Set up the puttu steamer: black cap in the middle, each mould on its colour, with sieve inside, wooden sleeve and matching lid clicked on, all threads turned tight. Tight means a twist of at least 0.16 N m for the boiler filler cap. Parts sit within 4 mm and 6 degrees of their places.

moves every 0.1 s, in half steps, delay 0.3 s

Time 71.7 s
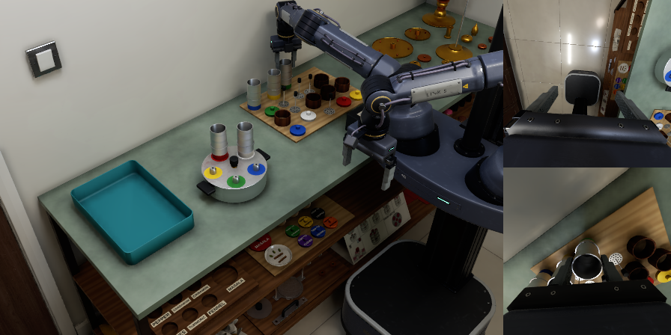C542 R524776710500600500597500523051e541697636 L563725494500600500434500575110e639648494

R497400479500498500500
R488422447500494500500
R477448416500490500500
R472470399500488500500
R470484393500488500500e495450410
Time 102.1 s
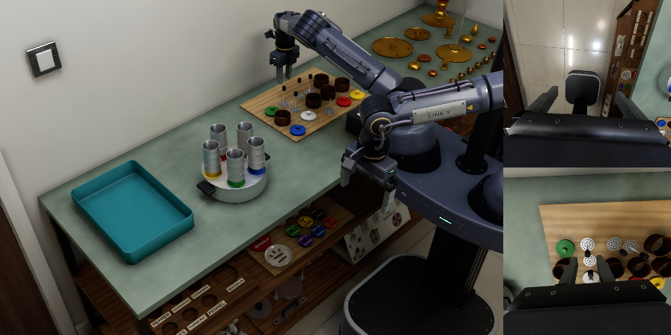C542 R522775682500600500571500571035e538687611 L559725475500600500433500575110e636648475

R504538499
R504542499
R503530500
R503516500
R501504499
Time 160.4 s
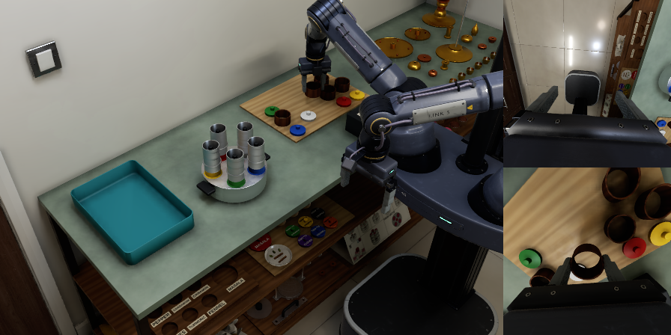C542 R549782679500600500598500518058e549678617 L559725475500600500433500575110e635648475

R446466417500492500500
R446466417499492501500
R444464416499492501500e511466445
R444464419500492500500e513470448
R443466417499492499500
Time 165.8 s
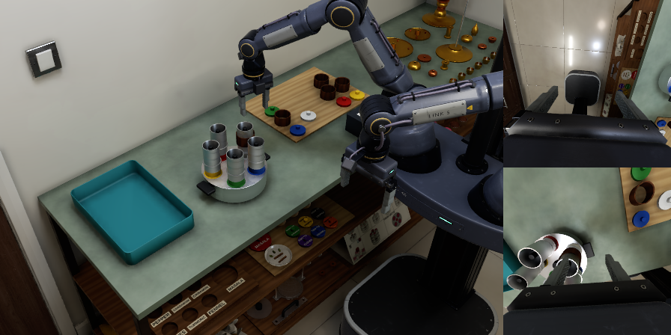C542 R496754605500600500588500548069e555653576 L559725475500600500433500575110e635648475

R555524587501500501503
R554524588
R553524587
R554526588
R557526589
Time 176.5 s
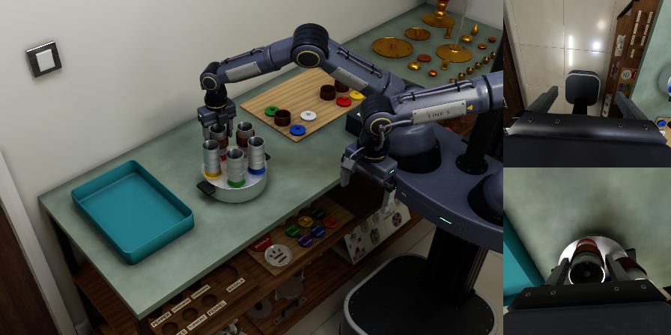C542 R466771588500600500586500552069e533676566 L559725475500600500433500575110e636648475

R520410520
R541440546
R561482572500500500503
R570506582
R571514584
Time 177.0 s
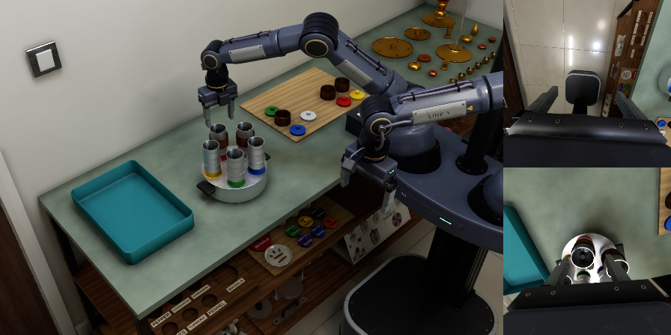C542 R469752591500600500586500552069e538669567 L559725475500600500433500575110e636648475

R571522581
R570530579
R566540578
R562548573
R562552573
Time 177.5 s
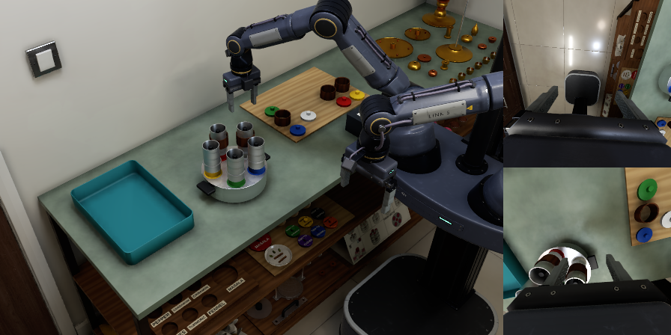C542 R487756614500600500586500552072e546661577 L559725475500600500433500575110e636648475

R564554572
R562554570
R564554572
R564554572
R559554570
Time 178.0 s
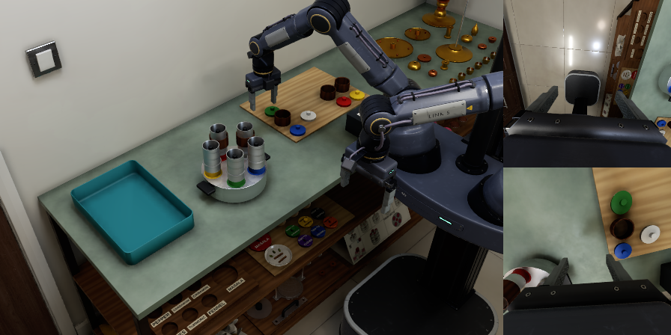C542 R504770634500600500586500552072e546663587 L559725475500600500433500575110e636648475

R552550558
R540538545
R524520527
R508506509
hold
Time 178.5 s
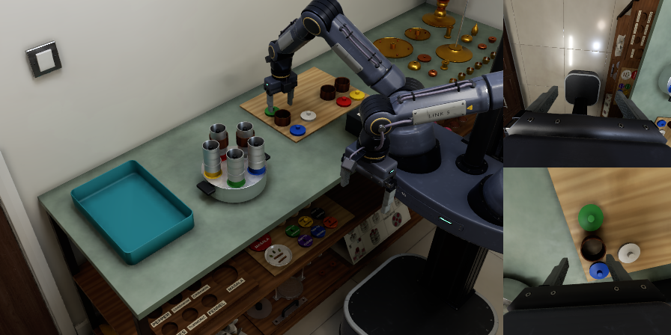C542 R519785652500600500586500552072e543671600 L559725475500600500433500575110e636648475

hold
hold
hold
R503522497
R502546496
R502552496
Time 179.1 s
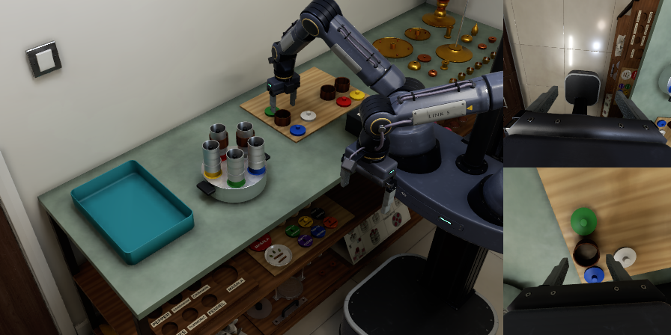C542 R520787654500600500586500552072e543673603 L559725475500600500433500575110e636648475

R503540500
R503520500
hold
hold
R504498499500500500460
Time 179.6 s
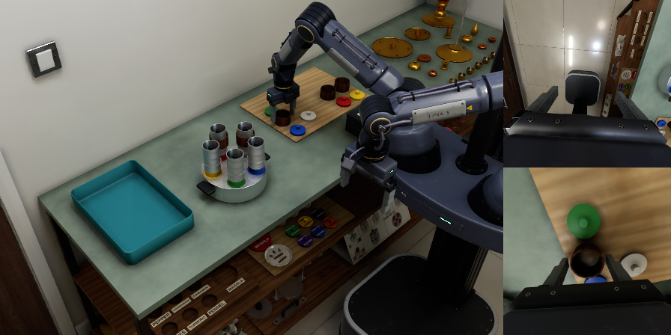C542 R520797654500600500586500552072e540679605 L559725475500600500433500575110e636648475

R503500500500500500460
R503498500500500500460
R501498499500500500460
R501498499500500500490
R503498500500500500490
R503492500500500500490e495500494
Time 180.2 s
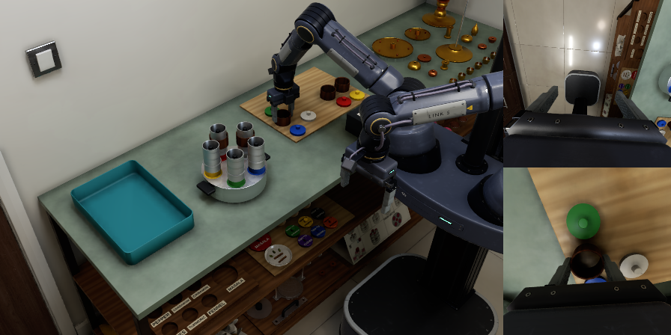C542 R520798654500600500586500552058e539680606 L559725475500600500433500575110e636648475

R503470500
R500444497
R497420487
R490410471500498500500
R483422448500496500500
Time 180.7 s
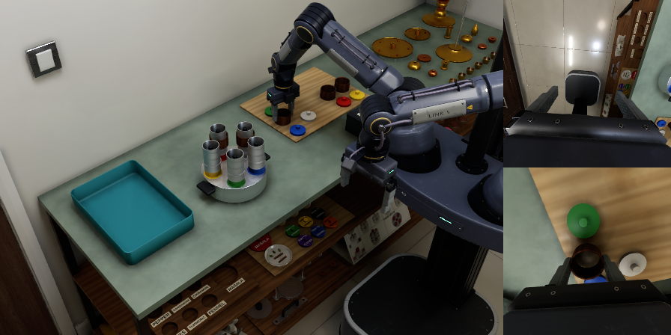C542 R520795653500600500586500552058e539678604 L559725475500600500433500575110e635648475

R475432429500494500500
R470440420500494500500
R468444421499494499500
R468442419499492499500
R468442419500492500500
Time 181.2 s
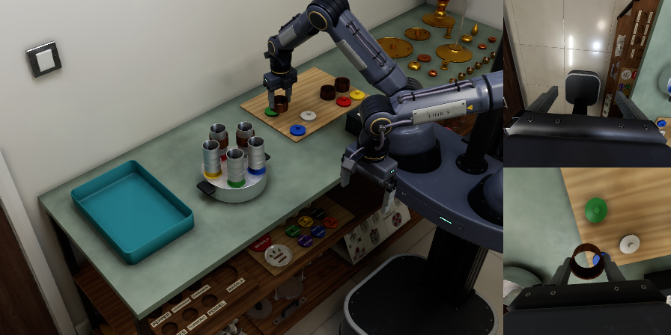C542 R516775643500600500584500554058e547663593 L559725475500600500433500575110e635648475

R471444419500494500500
R470444417499494501500
R468448419499494501500
R467456414500494500500
R466472410500494500500
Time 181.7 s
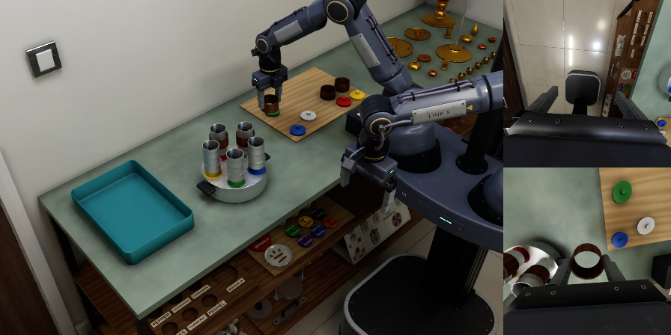C542 R506759621500600501580499559058e556653583 L559725475500600500433500575110e635648475

R463486407500494500500
R462492403500494500500
R463494404499494501500
R462494403499492501500
R463494404500492500500
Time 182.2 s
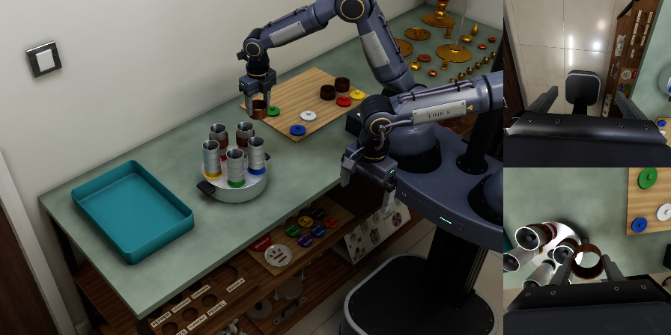C542 R497750597500600501577500564058e560650576 L559725475500600500433500575110e635648475

R465494406500494500500
R465492406499494501500
R470494420499496501500
R477494438499496501500e483520462
R488496465
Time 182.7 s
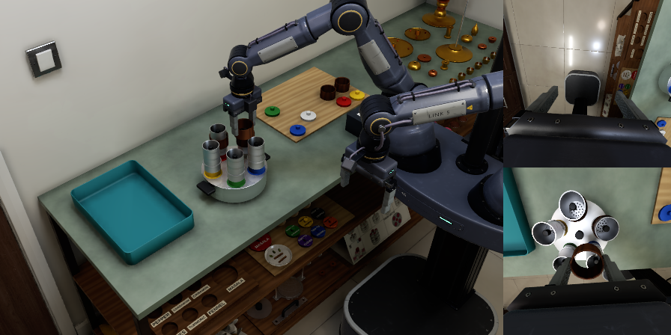C542 R486749570500600501573499569058e555653565 L559725475500600500433500575110e635648475

hold
R503498500500500500500
hold
R503502500
R503516500
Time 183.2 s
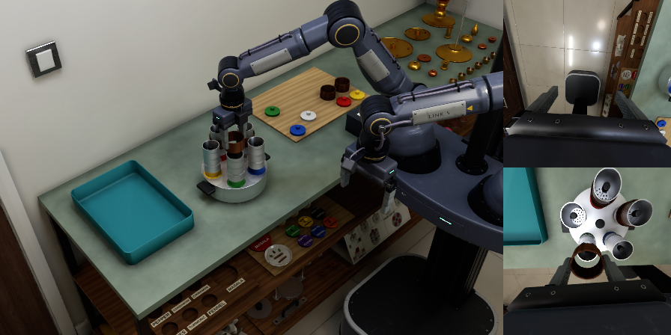C542 R480748557500600500571500571058e552656558 L559725475500600500433500575110e636648475

R504532502
R504530502
R503524500
R503528500
R503538500
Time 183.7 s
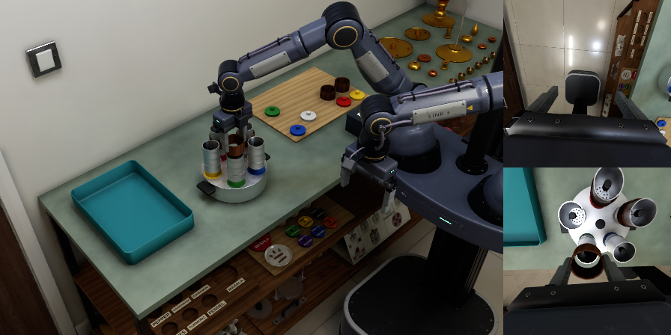C542 R480752557500600500571500571058e550658557 L559725475500600500433500575110e636648475

R503550500
R503558500
R503548500
R503528500
R503512500
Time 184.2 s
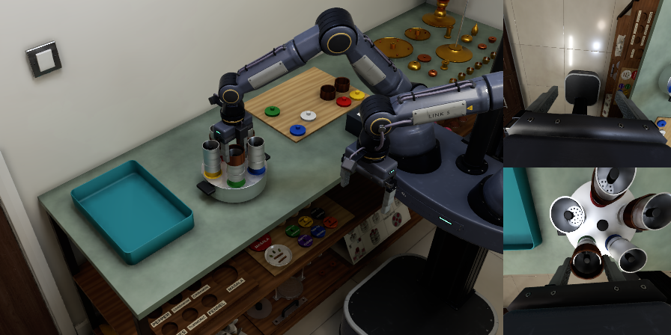C542 R480762557500600500571500571058e546661556 L559725475500600500433500575110e636648475

hold
hold
R503498500500500500511
hold
hold
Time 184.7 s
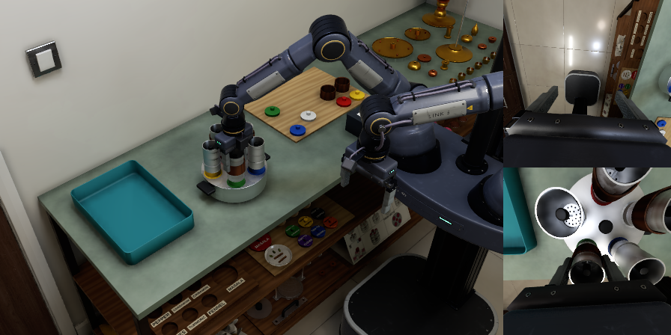C542 R480770557500600500571500571058e543665555 L559725475500600500433500575110e636648475

hold
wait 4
R503468500
R503438500
R508414506
R516408518500502500500
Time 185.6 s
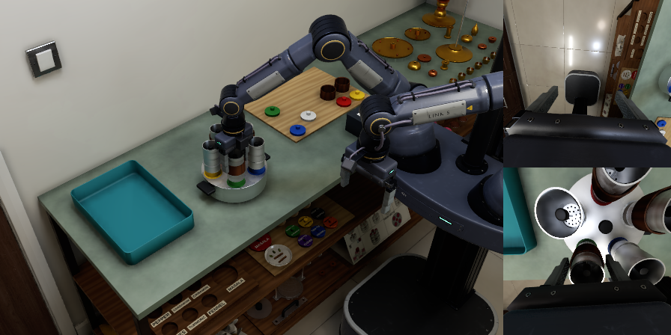C542 R480770557500600500571500571069e543665555 L559725475500600500433500575110e636648475

R534438547500506500500
R551476575500508500500
R560498586500510500500
R561506587500510500500
R562508589501510499500
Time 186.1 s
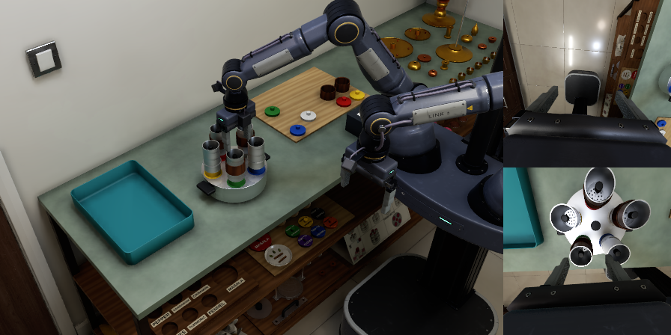C542 R484752562500600500572500569069e553655561 L559725475500600500433500575110e636648475

R561508587501510499500
R562510589500510500500
R564510590500510500500
R562512589500510500500
R558518584500510500500
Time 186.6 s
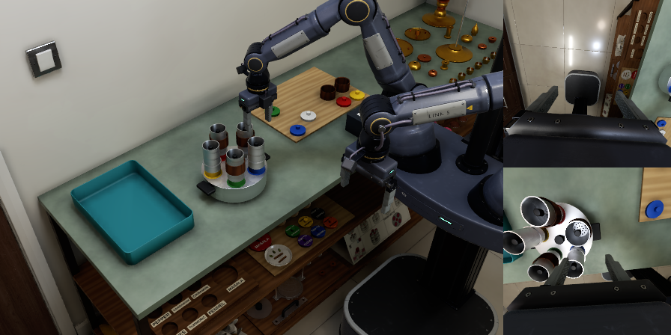C542 R499753586500600500578500562069e562649574 L559725475500600500433500575110e635648475

R558522587501510499500
R558522584501510499503
R561522587500510500500
R561522587501510501500
R561524587500510500500
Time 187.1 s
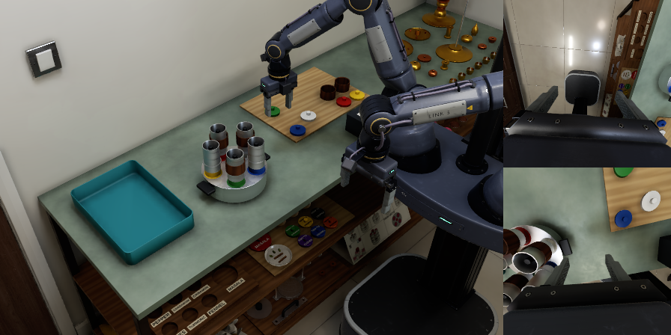C542 R515758610500600500584500555069e567647583 L559725475500600500433500575110e635648475

R560524586500510500500
R558524584500510500500
R560524586503510500500
R561524587503510500500
R560522586500510500500
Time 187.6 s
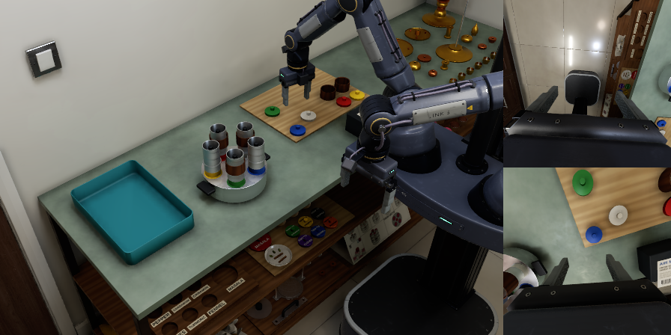C542 R531765634500600499589500546072e563651589 L559725475500600500433500575110e635648475

R561524587500510500500
R561524587500510500500
R561524587500510500500
R558522584500510500500
R558522584501510501500
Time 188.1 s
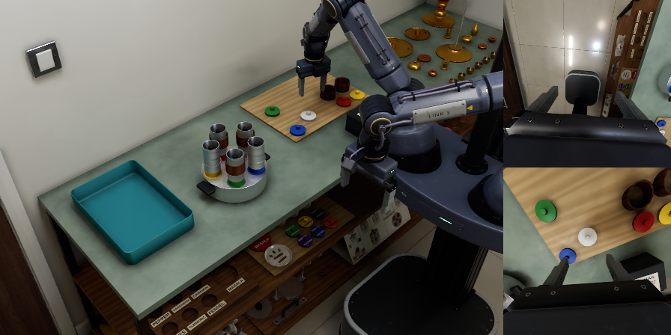C542 R547772658500600500593500538072e555660601 L559725475500600500433500575110e635648475

R560524586503510500500
R561524587501510499500
R561524587500510500500e513568569
R561524587501510501500
R560524583501510501500
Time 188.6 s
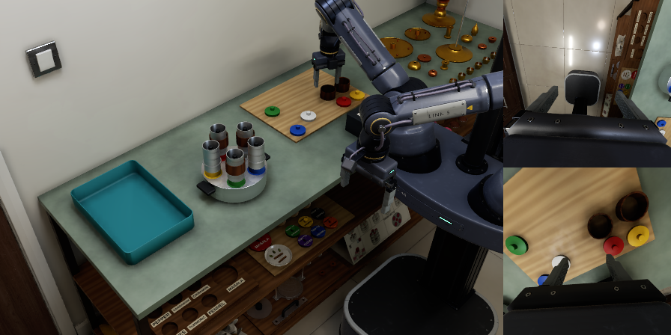C542 R563779682500600500596500529072e554674619 L559725475500600500433500575110e635648475

R551520570501508501500
R539514556501506499500
R522508531501504499500
R508502509
hold
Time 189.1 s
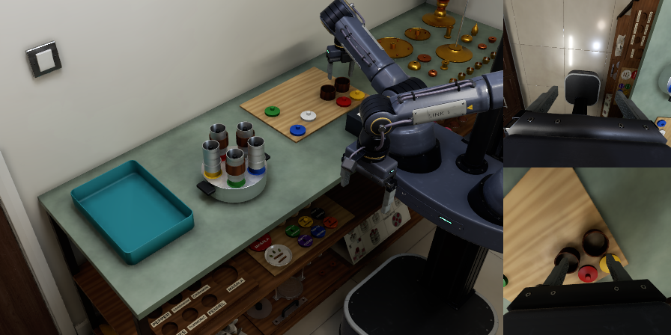C542 R578785704500600500598500520072e561691637 L559725475500600500433500575110e635648475

hold
hold
hold
R500498497
hold
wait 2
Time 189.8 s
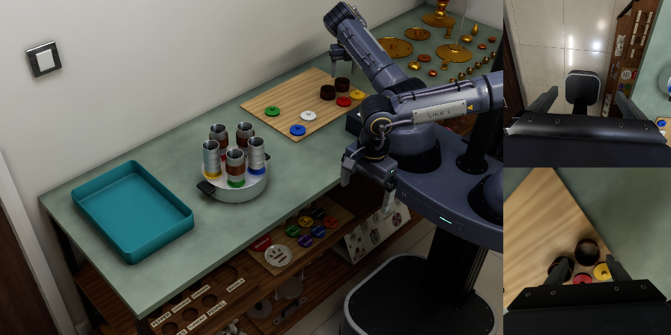C542 R581787708500600500598500518072e563695639 L559725475500600500433500575110e635648475

R501524499
R503550500
R503552500
R503540500
R501520499
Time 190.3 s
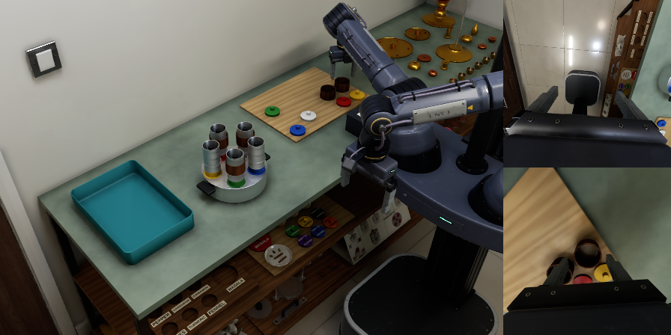C542 R581790708500600500598500518072e563696640 L559725475500600500433500575110e635648475

R501506499
hold
R501498499
R501498499500500500460
R501498499500500500460
R501498499500500500460
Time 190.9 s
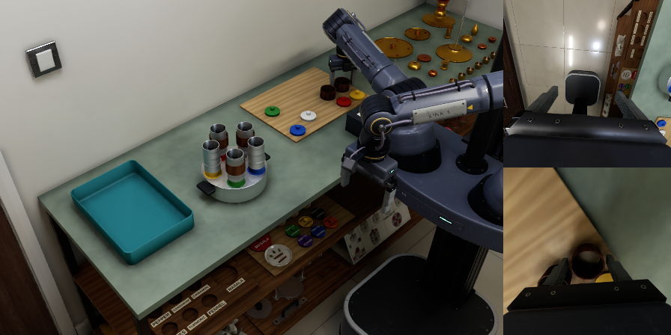C542 R581798708500600500598500518072e564701642 L559725475500600500433500575110e635648475

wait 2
R503498500500500500460
R503494500500500500490
R501468499501500501490
R500440497501500501490
R494418487
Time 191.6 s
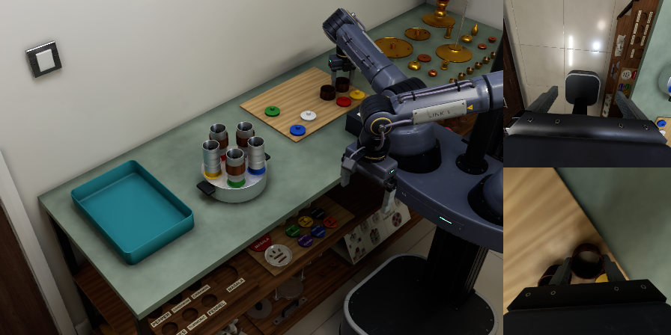C542 R581798708501600500598499518058e564701642 L559725475500600500433500575110e635648475

R484414469497498500500
R468432446499494499500
R455458422500492500500e463438437
R445472410500490500500
R446476409500490500500
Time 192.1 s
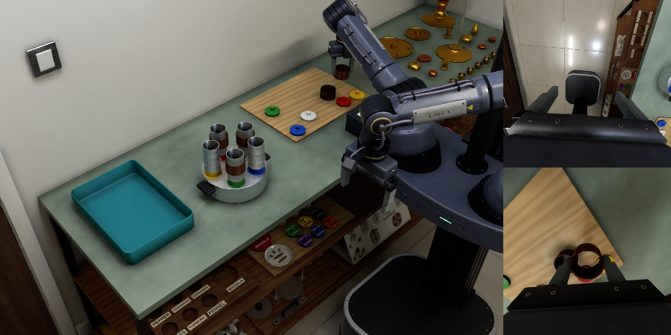C542 R578780704500600500598500519058e562689636 L559725475500600500433500575110e636648475

R446476409497492500500
R448476410497492500500
R449476412500490500500
R448476410500490500500
R446476412500492500500
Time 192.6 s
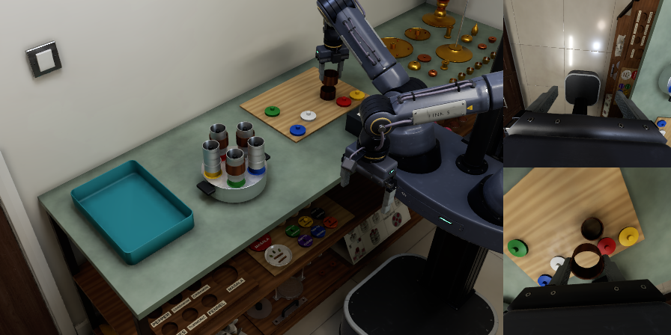C542 R563773680500600500596500528058e555672617 L559725475500600500433500575110e635648475

R446476412499492501500
R448476410499490501500
R449476412499490499500
R449476412499492499500
R448476410499492501500
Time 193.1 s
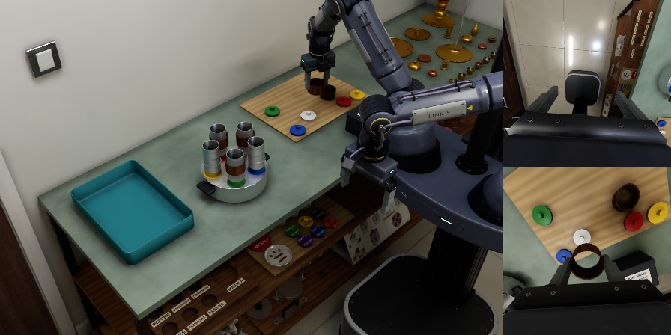C542 R548766655500600500593500536058e559657599 L559725475500600500433500575110e635648475

R446476409499490501500
R445476410500490500500
R446476409500492500500
R449476412499492501500
R449474412499490501500
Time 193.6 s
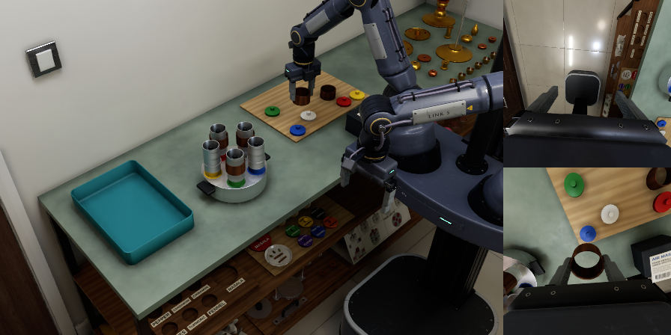C542 R533760631500600500590500544058e570647590 L559725475500600500433500575110e635648475

R445474410500490500500
R448476410500492500500
R448478410499492501500
R449480412499492501500
R448482410500490500500e467506460
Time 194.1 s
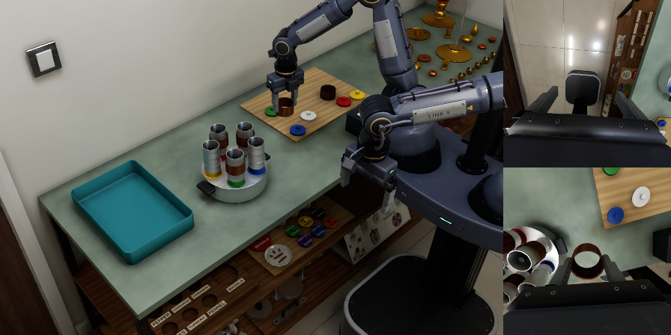C542 R517754606500600501585499552058e575645587 L559725475500600500433500575110e635648475

R445484407500490500500
R449488412499492501500
R457490424499492501500
R466492440499494501500
R482494468
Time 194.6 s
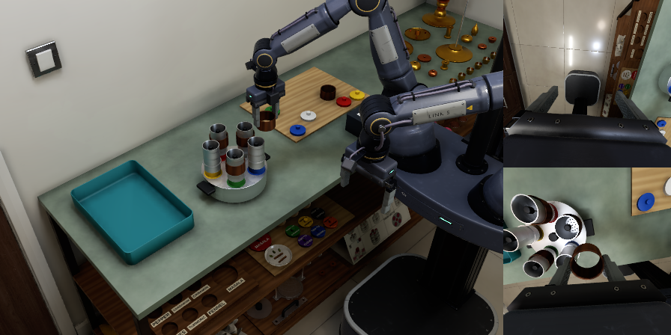C542 R502749581500600501581499559058e568646578 L559725475500600500433500575110e635648475

R496496490
hold
hold
hold
hold
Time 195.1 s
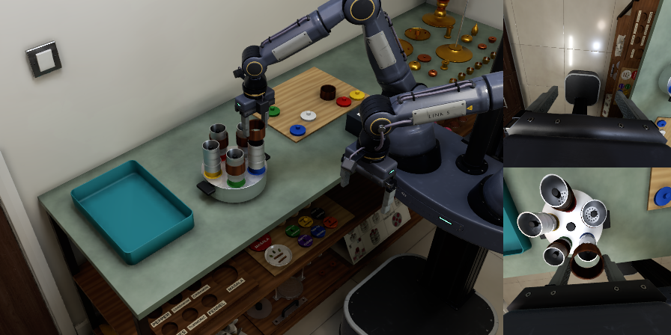C542 R496748571500600500579500562058e563648572 L559725475500600500433500575110e636648475

hold
R504498502
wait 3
R504516499
R504534499
R504532502
